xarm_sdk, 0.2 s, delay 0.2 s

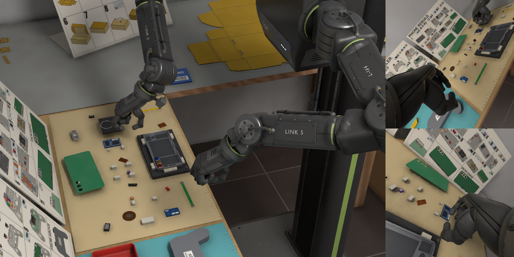R 514 -75 49, 0 0 -100, 99 -17 0, 10, tips 14 23 91, 14 55 92, 6 36 62, -8 34 56, -18 33 50. L 398 274 125, 0 0 -100, -92 39 0, 4, tips 14 -27 91, 15 -51 92, 5 -36 62, -8 -34 55, -18 -33 50. Base. Camera 749 1248 1084, -24 -75 -61, -95 31 0
right.set_servo_cartesian([513.5, -75.3, 49.3, -179.9, 0.0, 80.3])
right.set_gripper_position(105)
right.move_thumb(14.4, 23.4, 90.7)
right.move_index(14.4, 55.5, 91.6)
right.move_middle(5.6, 36.4, 62.1)
right.move_ring(-8.4, 33.7, 55.5)
right.move_little(-18.2, 32.6, 49.6)
left.set_servo_cartesian([398.3, 273.7, 124.8, -179.9, 0.0, -112.7])
left.set_gripper_position(43)
left.move_thumb(14.4, -27.1, 90.5)
left.move_index(15.2, -51.4, 91.7)
left.move_middle(5.4, -36.2, 62.2)
left.move_ring(-7.9, -34.3, 55.0)
left.move_little(-18.0, -32.8, 49.6)
base.move(0.0, 0.0, 0.0)

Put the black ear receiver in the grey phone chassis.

right.set_servo_cartesian([565.3, -182.9, 44.1, -179.9, -0.1, 72.7])
right.move_thumb(14.5, 23.0, 90.0)
right.move_index(14.2, 55.5, 91.6)
right.move_middle(5.6, 36.4, 62.2)
right.move_ring(-8.4, 33.7, 55.6)
right.move_little(-17.9, 32.7, 49.1)
left.set_servo_cartesian([398.3, 273.8, 125.0, -179.9, 0.0, -112.7])
left.set_gripper_position(40)
left.move_thumb(14.5, -27.4, 90.5)
left.move_index(15.2, -50.4, 91.5)
left.move_middle(5.4, -36.4, 61.8)
left.move_ring(-7.9, -33.8, 54.6)
left.move_little(-17.8, -32.8, 49.6)
base.move(0.0, 0.1, 0.0)
